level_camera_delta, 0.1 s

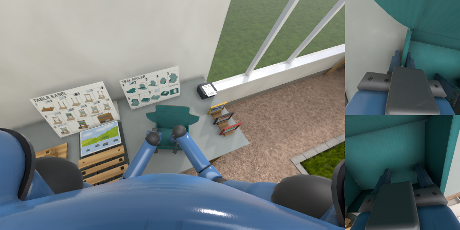R 37 871 298, 0 99 11, 100 0 -7, 69. L -118 850 352, -7 86 51, 99 10 -3, 18. Base. Camera 887, 0 86 51, 100 0 0

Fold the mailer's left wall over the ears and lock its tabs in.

R502507499500500500501 L497508500499499500499 B500500500
